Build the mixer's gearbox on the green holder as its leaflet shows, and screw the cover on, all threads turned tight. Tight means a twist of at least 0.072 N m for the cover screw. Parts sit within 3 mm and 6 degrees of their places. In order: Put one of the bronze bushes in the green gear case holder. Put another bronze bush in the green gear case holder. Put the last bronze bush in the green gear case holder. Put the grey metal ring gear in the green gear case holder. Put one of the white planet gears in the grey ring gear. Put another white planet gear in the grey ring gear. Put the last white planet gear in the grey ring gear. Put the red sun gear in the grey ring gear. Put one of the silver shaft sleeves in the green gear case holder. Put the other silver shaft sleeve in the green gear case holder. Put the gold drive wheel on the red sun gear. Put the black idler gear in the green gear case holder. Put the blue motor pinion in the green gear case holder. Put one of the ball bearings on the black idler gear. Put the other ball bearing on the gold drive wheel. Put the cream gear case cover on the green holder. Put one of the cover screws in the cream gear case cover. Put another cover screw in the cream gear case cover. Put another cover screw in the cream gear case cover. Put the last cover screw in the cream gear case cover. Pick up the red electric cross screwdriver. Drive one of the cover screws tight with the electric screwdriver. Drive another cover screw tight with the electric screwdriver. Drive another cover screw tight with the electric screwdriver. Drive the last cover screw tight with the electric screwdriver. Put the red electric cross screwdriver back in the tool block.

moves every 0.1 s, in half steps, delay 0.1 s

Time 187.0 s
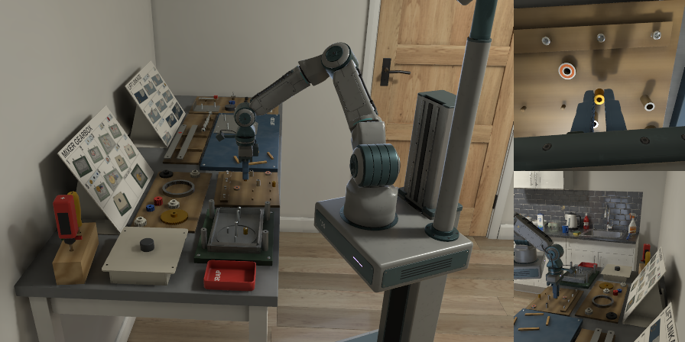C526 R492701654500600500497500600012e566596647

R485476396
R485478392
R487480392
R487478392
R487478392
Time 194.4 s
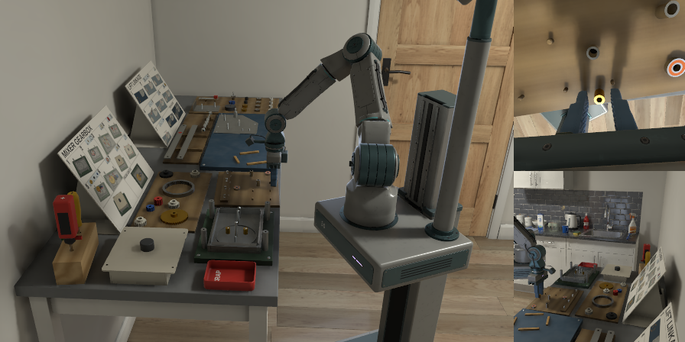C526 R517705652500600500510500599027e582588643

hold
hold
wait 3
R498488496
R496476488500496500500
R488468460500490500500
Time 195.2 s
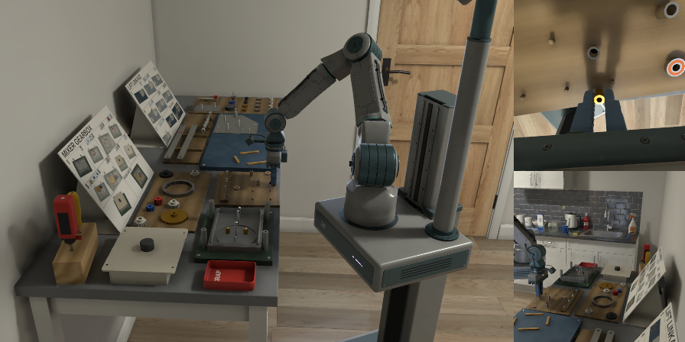C526 R517703651500600500509500600012e583587642

R479470430500486500500
R469474408500482500500
R467480398498478500500
R467482396498478500500
R467482396498478500500
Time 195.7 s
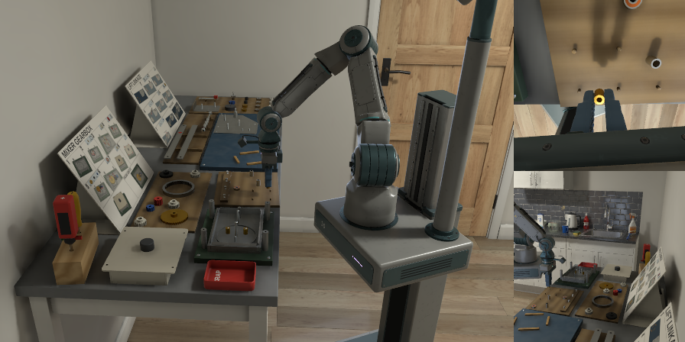C526 R511697632500600500495500600012e578581637

R465480394500478500500
R465482394500478500500
R465482396500478500500
R465482396498478500500
R467482396498478500500
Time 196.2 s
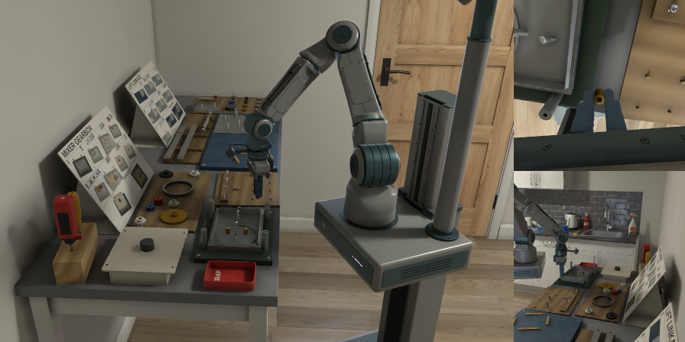C526 R501692602500600500474500597012e562577629

R467482396500478500500
R465482396500476500500
R465482396500476500500
R465482396498478500500
R465486396498480500500
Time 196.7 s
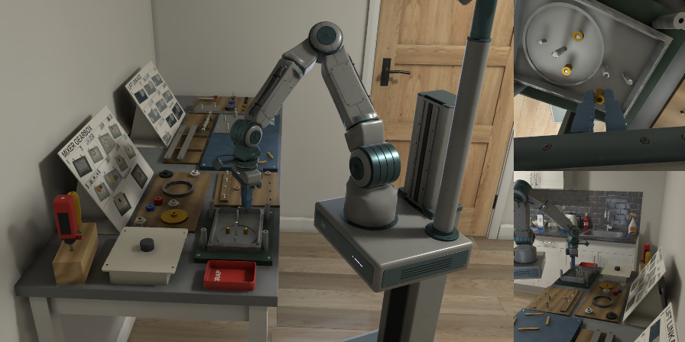C526 R492687576500600500455500589012e546577621

R469494404500480500500
R473506418500482500500
R483524444500488500500
R490538468498492500500
R494536486
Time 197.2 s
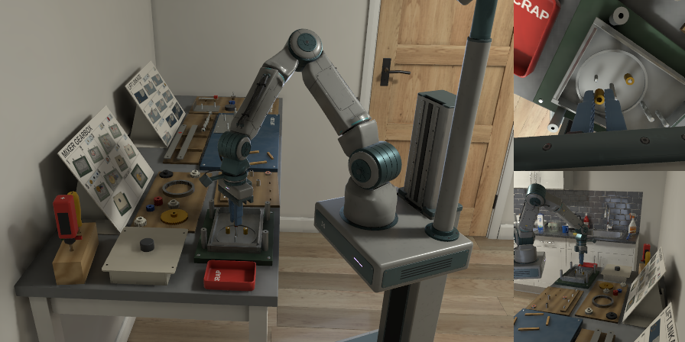C526 R487690558501600501445500583012e533580614

R498524496
R500510500
hold
R500500500
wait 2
R500506500
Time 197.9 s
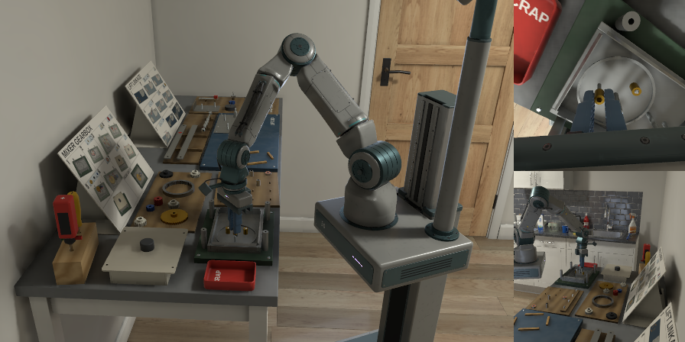C526 R486694557501600500444501583012e529583613

R500512500
R500516498
R500518498
R500522500
R500522500
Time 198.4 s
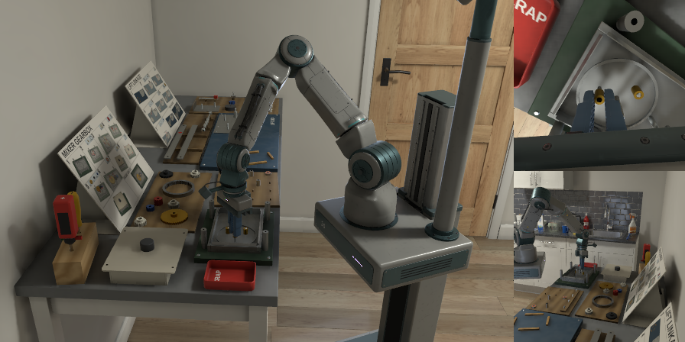C526 R486697557501600500444500583012e527584613

R500518500
R500514500
hold
hold
R500502500500500500510
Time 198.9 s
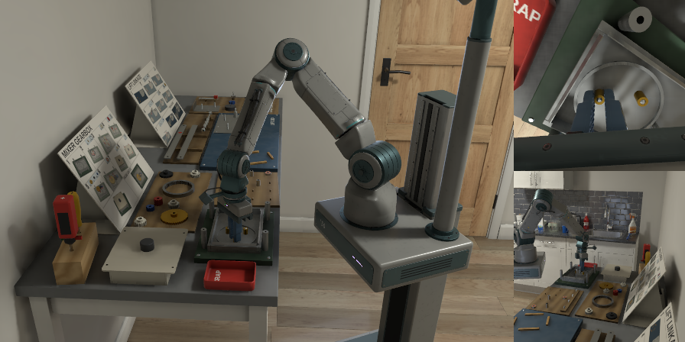C526 R486701557500600500444500583012e524586613

R500502500500500500506
R500500500
R500484500
R500468500
R498446504
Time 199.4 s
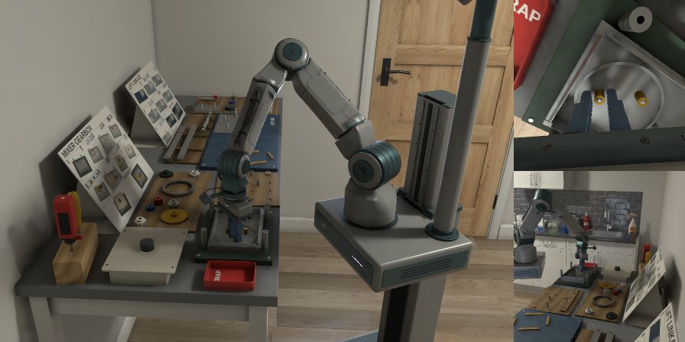C526 R486699557500600500444500583018e526585613

R492434514502500500540
R476446540500502500540
R459470566500504500522
R447492587500504500500
R441498595500504500500
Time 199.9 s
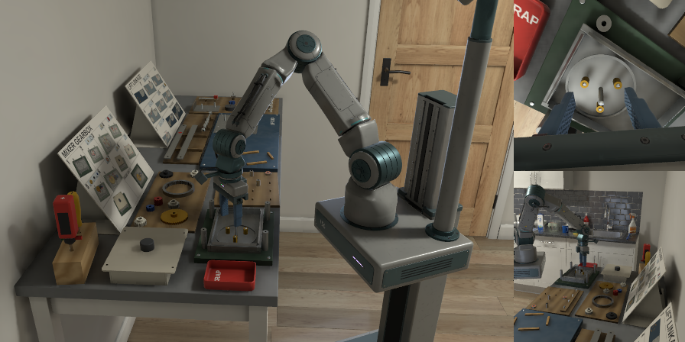C526 R480688566500600500445500584060e534583619

R439502599500504500500
R437502601500504500500
R437502601502504500500
R437502601502506500500
R439504601
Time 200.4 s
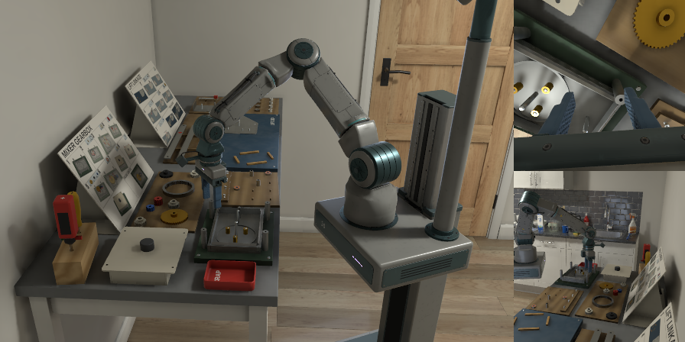C526 R466688589501600500448501585060e535590628

R439508601500504502500
R439512599500504502500
R437514599500506502500
R437516599502506500500
R439518599
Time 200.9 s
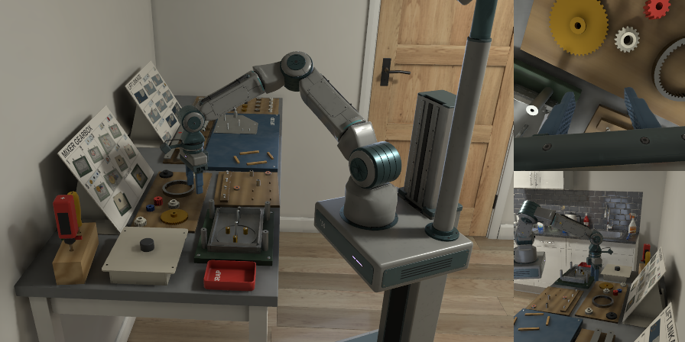C526 R451690615500600499451501587060e531602635

R441518593502504500500
R445518587
R453518573500504502500
R463520556
R478520534
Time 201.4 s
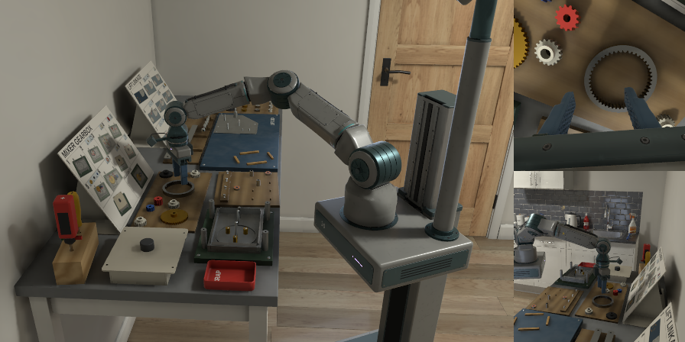C526 R437695638501600499454501589060e522617636

R488518514
R496510504
hold
hold
hold
hold
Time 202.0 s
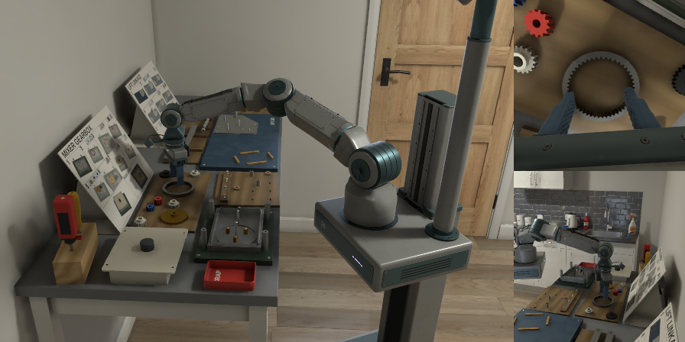C526 R434698642500600500455500589060e519621635

R502510502
R502522504
R502534504
R502538502
R502534500
R502522500502500500517
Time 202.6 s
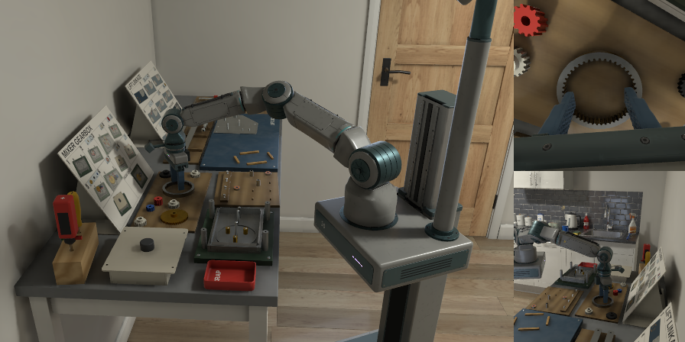C526 R434705643500600500455500589060e519625636

R500508500
hold
hold
R500500500
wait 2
R502488496
R508474488e508474498
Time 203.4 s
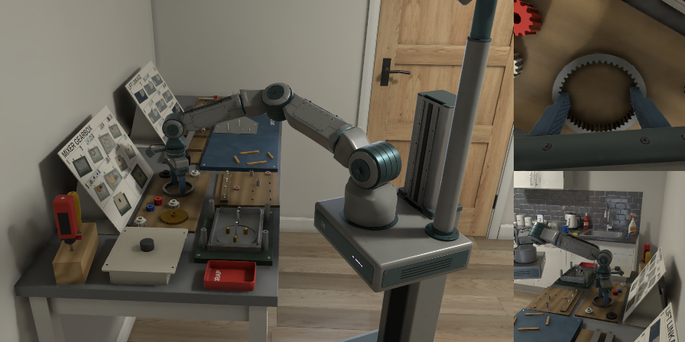C526 R434707643500600500455500589074e519625636

R524460462e522450500
R543454438e534434502
R553454421e542426500
R559454413e542426496
R561456411e540428490
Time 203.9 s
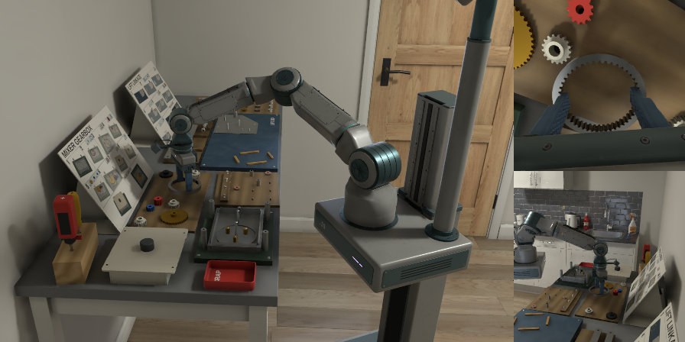C526 R443697630500600501455499589074e525613637

R561458411e536432486
R561462409e532438482
R561466407e530440478
R563474405e526446474
R563482403e522450472
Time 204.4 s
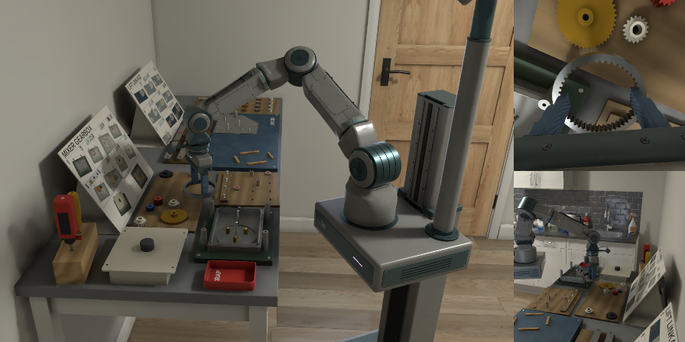C526 R460688605500600501455499589074e536593631

R565488405e518454470
R565490405e514456466
R565490405e510458464
R563490403e506462460
R561492407e504464460
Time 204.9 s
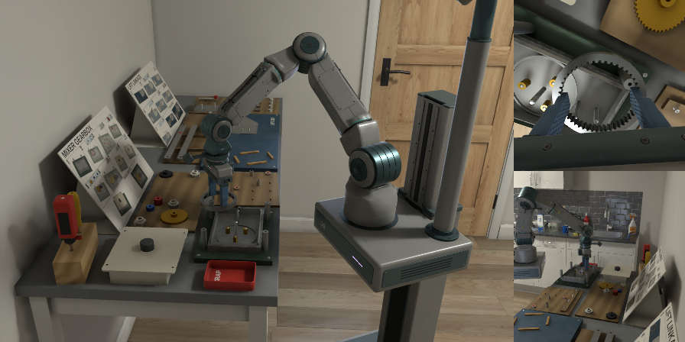C526 R474686583500600501455499589074e539584625

R557496413e500470460
R547510431e492482468
R535528448e480496476
R518544472e470510486
R508550488
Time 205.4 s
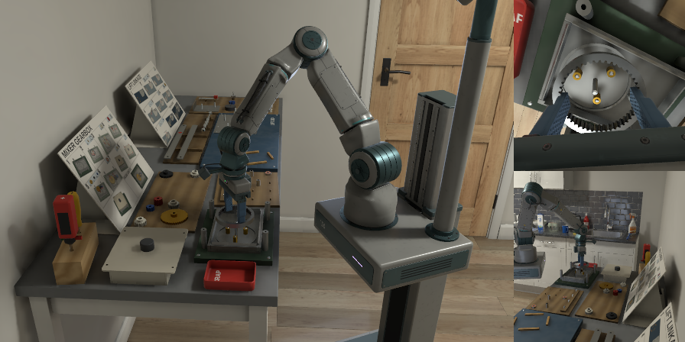C526 R486691565500600501455499589074e535579615

R502542498
R500526500
R500510500
hold
hold
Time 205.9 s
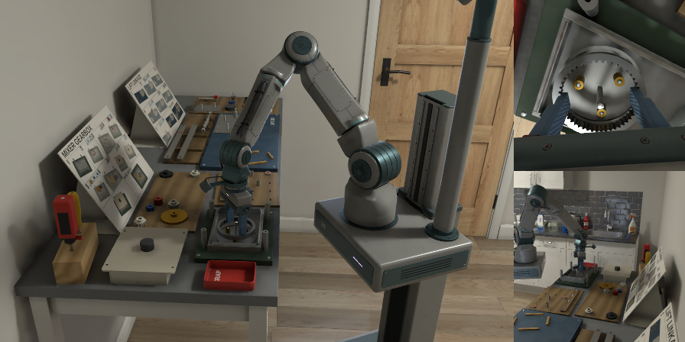C526 R487697564500600500455500589074e531582615

hold
R496514500496500506500
R496528500494500512500
R498526500494500510500
R500510500
R502500500
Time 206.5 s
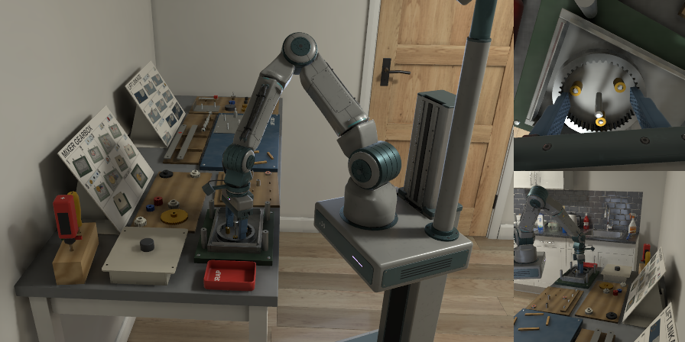C526 R486702564494600497455500589074e531583615

R504500502
R504500502
R504500502
R504500502502500496500
R502502500504500492500
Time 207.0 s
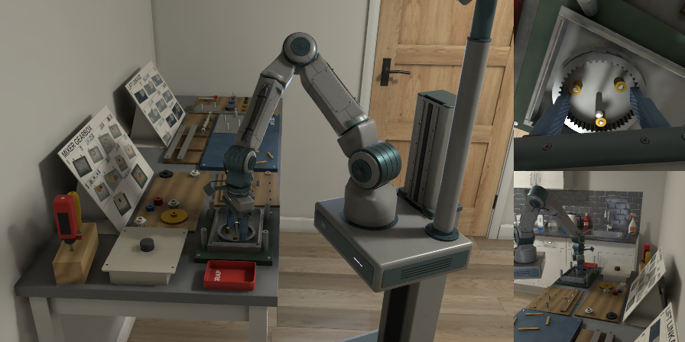C526 R487702565494600497455500589074e531582615

R500504500504500490500
R498504498504500492500
hold
hold
hold
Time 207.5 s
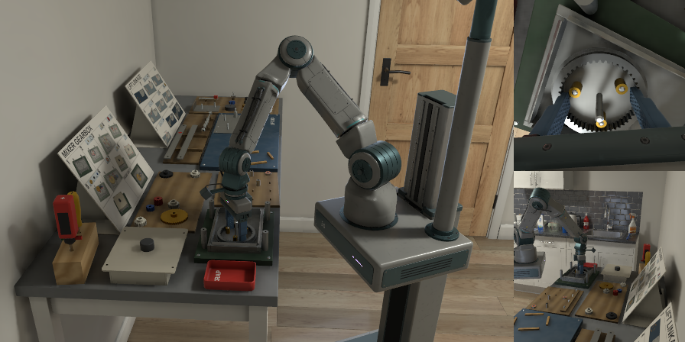C526 R486703564500600500455500589074e528585615

R500500500500500500490
R500500500500500500490
hold
hold
R500498500
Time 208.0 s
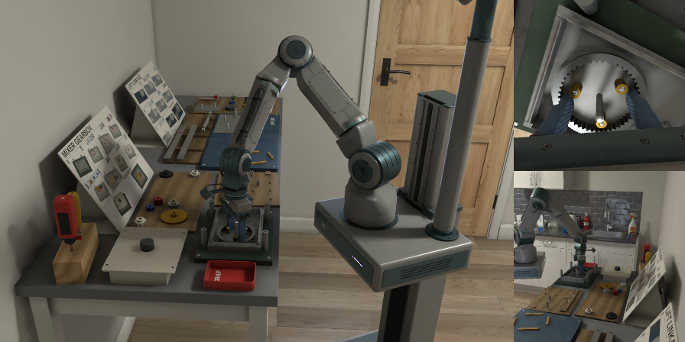C526 R486703564500600500455500589064e528585615

R500486500
R500468502
R498444504
R492430508500500500471
R476440524
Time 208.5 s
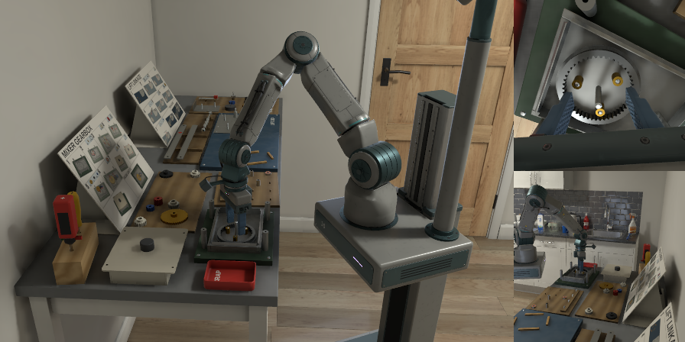C526 R486693565500600500455500589062e534580615

R456462541
R433486563
R421498575
R417504581
R415504581
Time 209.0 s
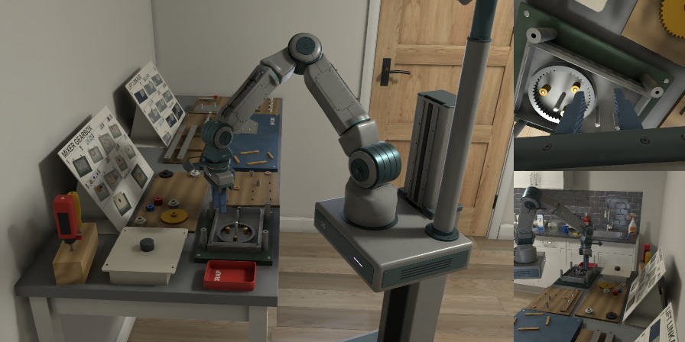C526 R470688581501600500455500589035e534586623

R415506579
R415510579
R417514579
R417516581
R419516577
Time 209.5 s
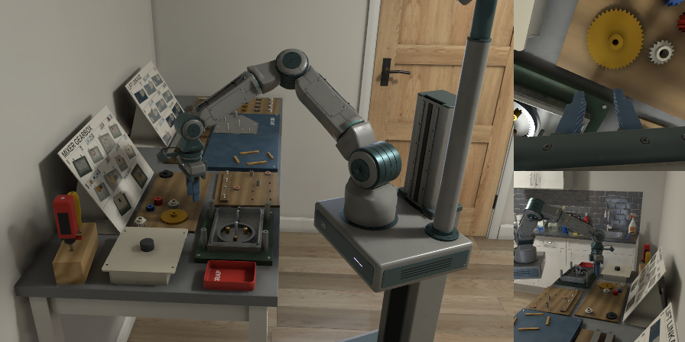C526 R451690599501600500455501589035e527597628

R425514571
R437516557
R453518543
R472520526
R486516512
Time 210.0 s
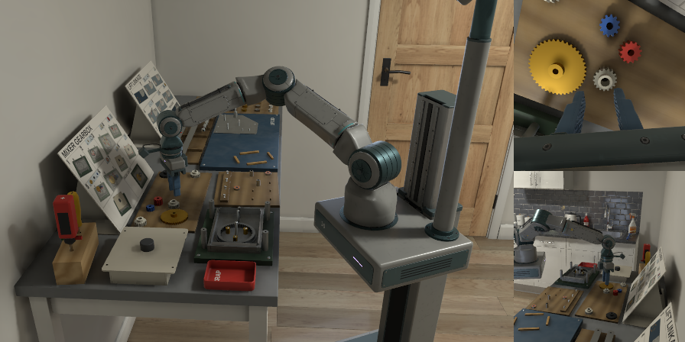C526 R435695614501600500455501589035e518610629

R494510504
R498504500
hold
hold
hold
R500508498500498500500
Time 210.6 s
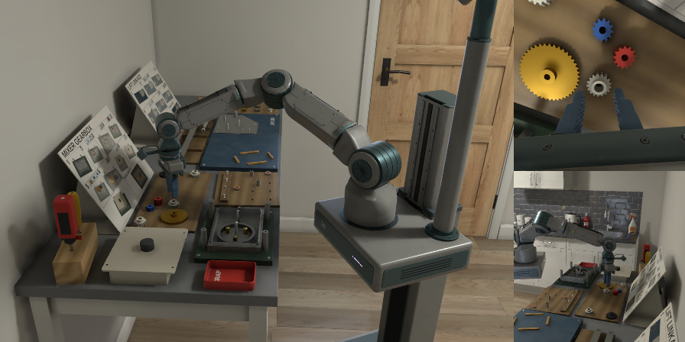C526 R434696615500600500455500589035e517613629

R500518498500496500500
R500530498500496500500
R500534500
R500530500500498500500
R500520500
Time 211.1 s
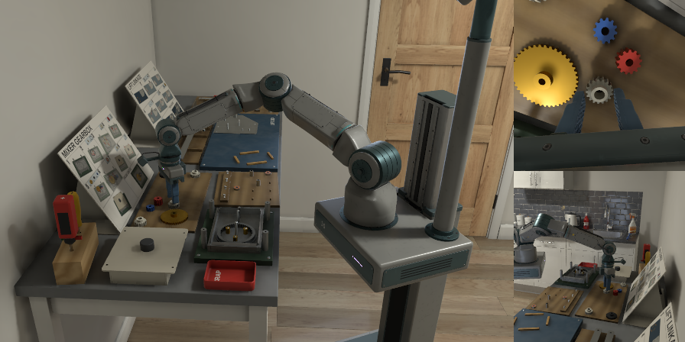C526 R434703615500600500453500588035e516616629

hold
hold
R500500500500500500465
hold
hold
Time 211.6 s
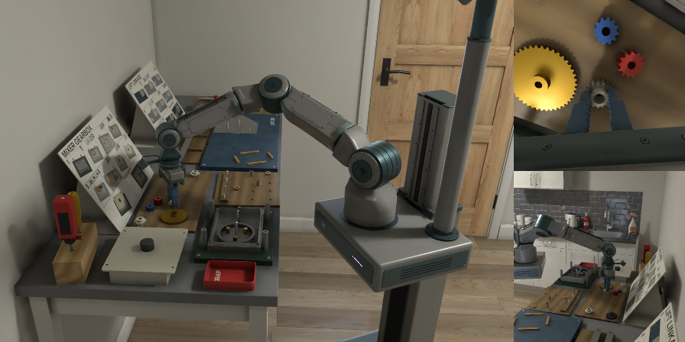C526 R434704615500600500452500588020e516617629

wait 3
R504486496
R510474488
R530464464502498498500
R553468441502496494500e520444486
R569470423504496492500
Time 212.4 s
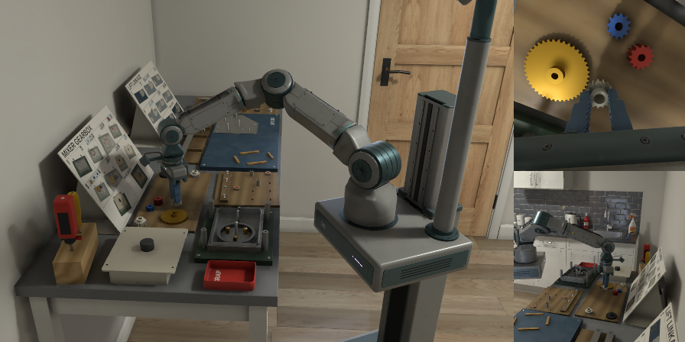C526 R440698608502600501451500587020e519609628

R575474417504496492500
R575476413504496492500
R577476413502496492500
R577474413502496492500
R577476415504496492500
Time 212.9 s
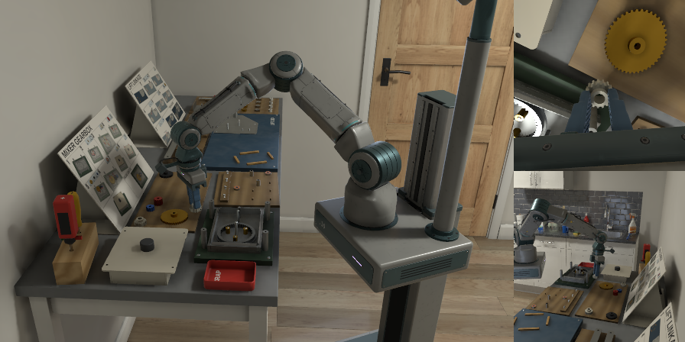C526 R457693589507600505448499586020e523598624

R575476413504496492500
R573476413504496492500
R569478421504496492500
R561482431
R553488441502498494500
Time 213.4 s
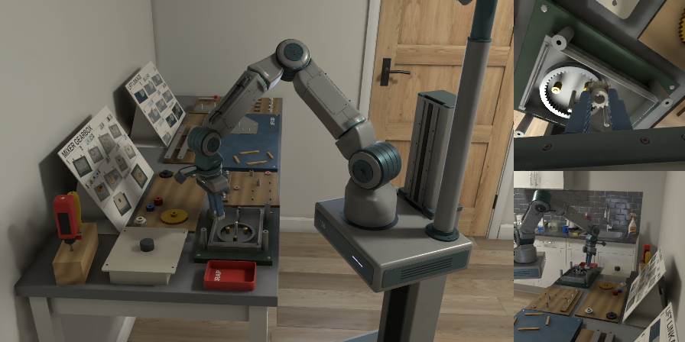C526 R475687568513599509445499584020e525587615

R545494451502498494500
R536500458
R526508468500498498500
R518524480500498498500
R508540490
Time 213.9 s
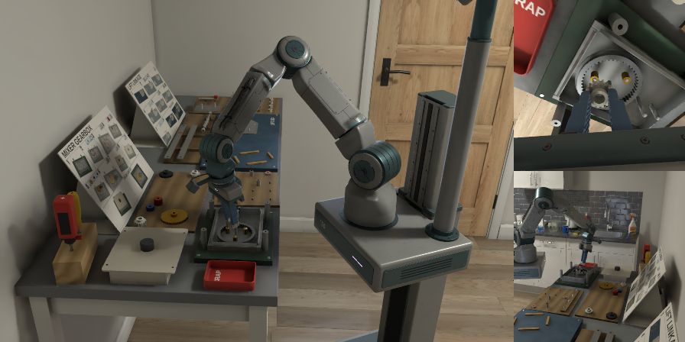C526 R485688557516598511444500583020e523585609

R502540496
R502528500
R500514500
R500504500
hold
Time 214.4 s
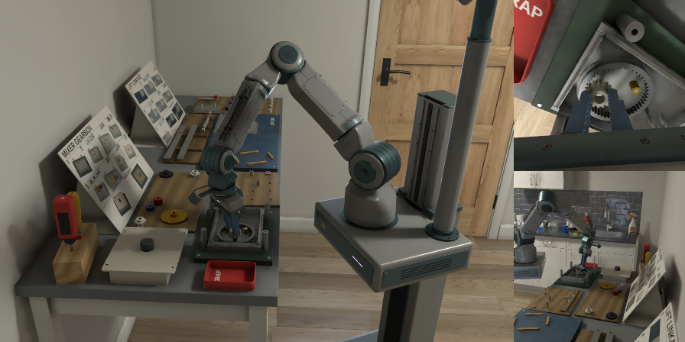C526 R485694556516598511444500583020e520588608

hold
R500504500
R500508500500500498500
R500508500
R500506500
R502502502
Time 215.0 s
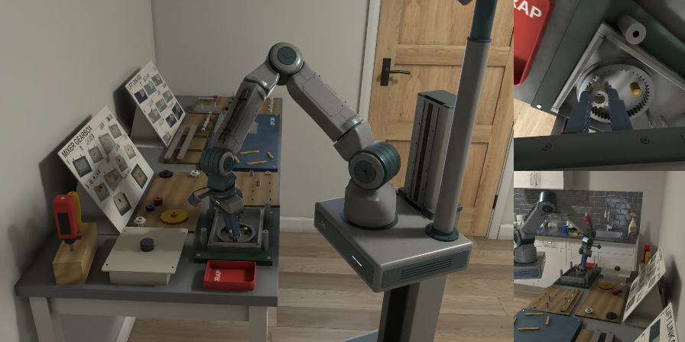C526 R485695556517598511444500583020e519589608

R504502502
R504500502
R504500502
R502500502500500502500
R502502502498500506500
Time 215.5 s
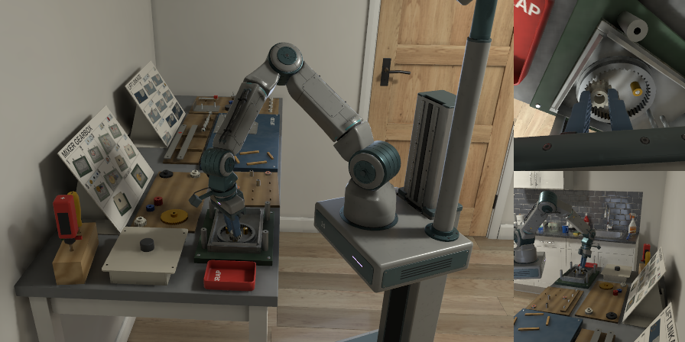C526 R486696557517598511444500583020e520588609

R502504502494500510500
R502504500490500514500e524482510
R500502500492500510500
hold
hold
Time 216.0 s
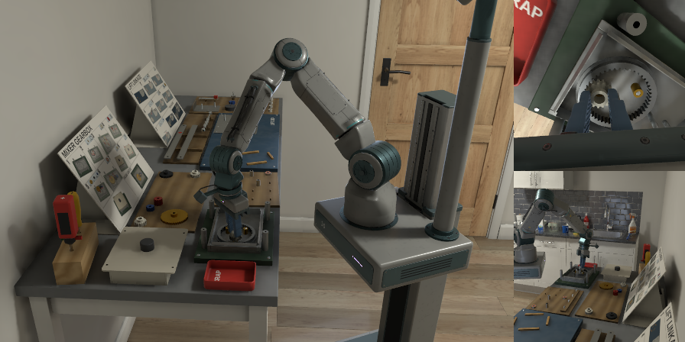C526 R486696557508600506444500583020e523586610

hold
R502500500
R500502500498500504500
R500506502494500510500
R502508502492500512500
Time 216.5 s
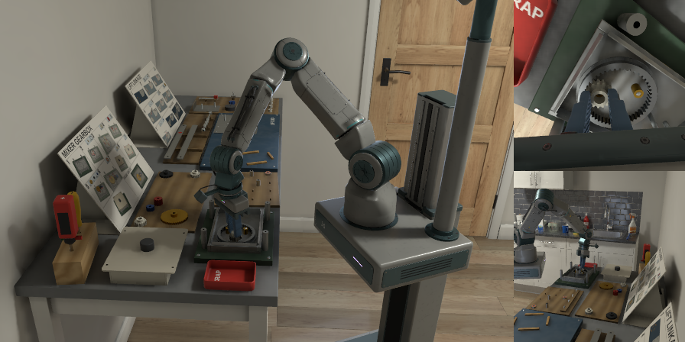C526 R486697557507600504444500583020e525585611

R502512500494500508500
R500512500496500504500
R500512500
R500508500
hold
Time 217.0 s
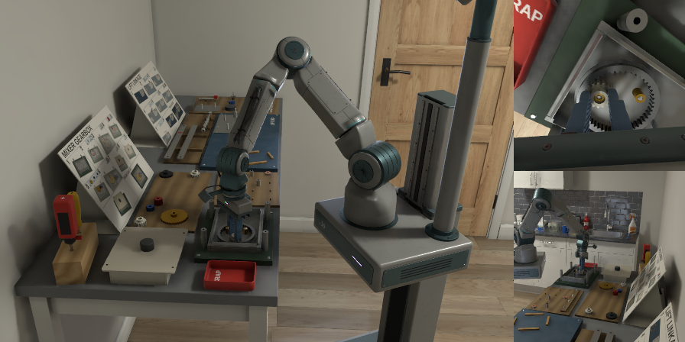C526 R486700557501600500444501583020e525585612

hold
hold
R500500500500500500510
R500500500500500500506
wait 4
R500498500
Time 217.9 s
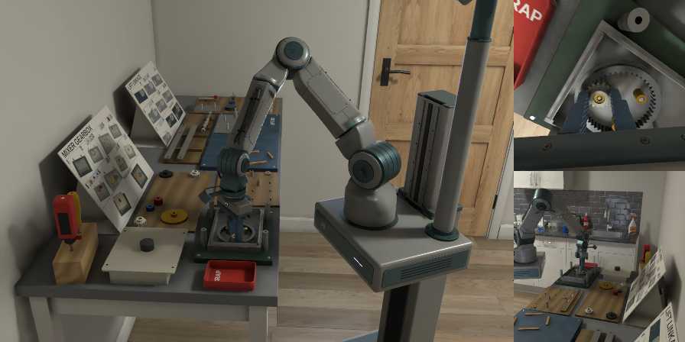C526 R486700557501600500444500583026e525585612

R500486500
R500470500
R500454502
R498448502500500500509
R490460506500502500500
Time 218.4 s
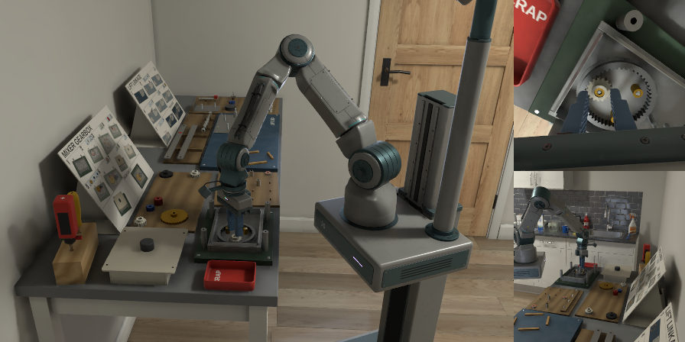C526 R486693557501600500444500583026e530582613

R476480510500506500500
R450496519500510500500
R422504531500514500500
R402506539500518500500
R393508543500520500500
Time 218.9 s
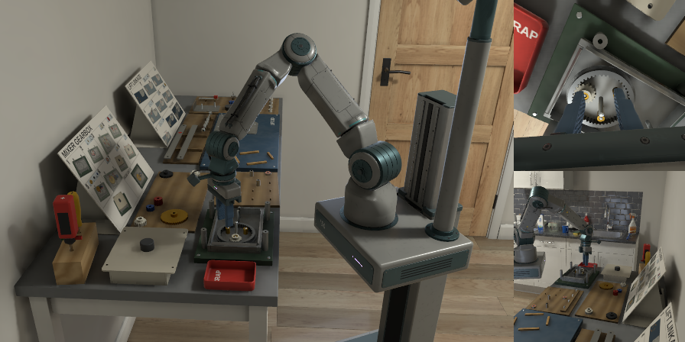C526 R477689561501600500449500586035e528584614

R389506545500520502500
R389508547502520502500
R387508545502520502500
R387508545500522502500
R387506545500522502500
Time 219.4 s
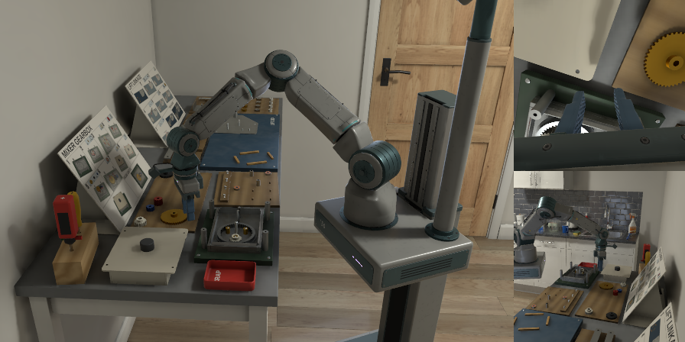C526 R449691572501600500465500594035e517597615

R389506547500520502500
R391508543502520502500
R400508541502518502500
R416510533502516502500
R434512527500512502500
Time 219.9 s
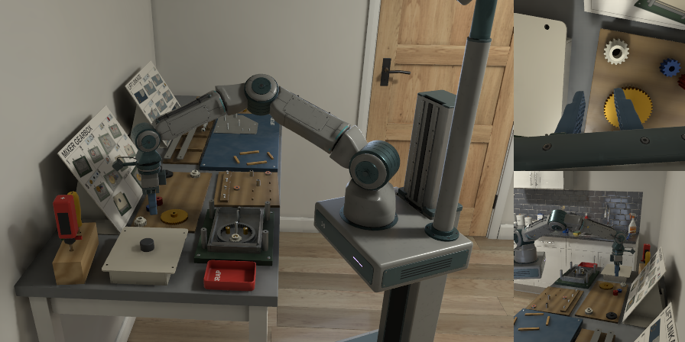C526 R422693583501600500482500598035e503613609

R458516516500508502500
R480516508
R494510502
R498504502
hold
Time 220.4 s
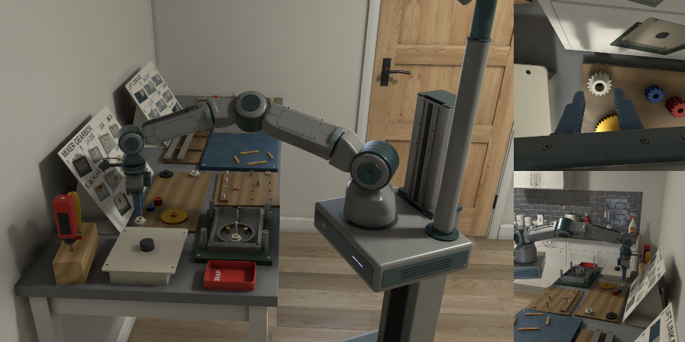C526 R413696587501600500488500599035e497622604

hold
hold
R500508500
R500518498
R500530498
R500532498
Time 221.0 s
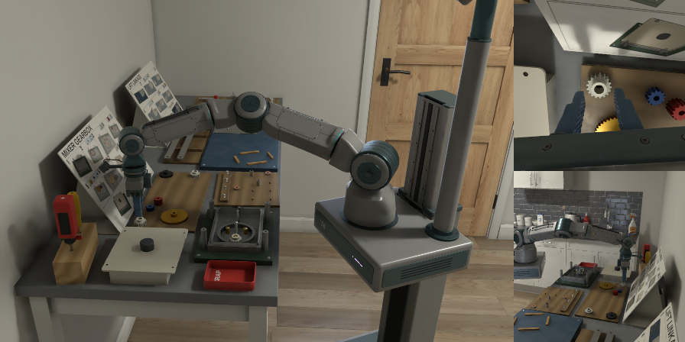C526 R412698587500600500488500599035e497623604

R500528500
R500518500
R500508500
hold
hold
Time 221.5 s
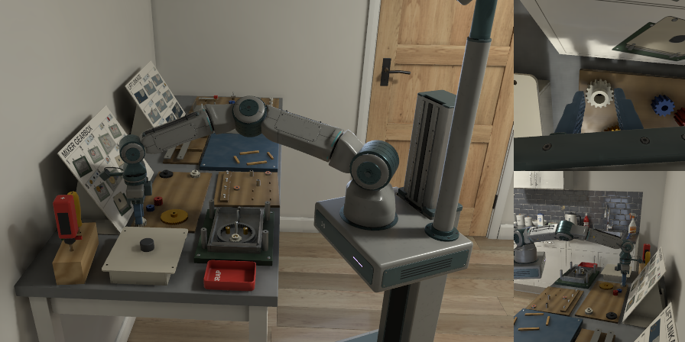C526 R412704587500600500488500599035e497626604

R500500500500498500465
hold
R500500500500500500500
hold
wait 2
R508486498
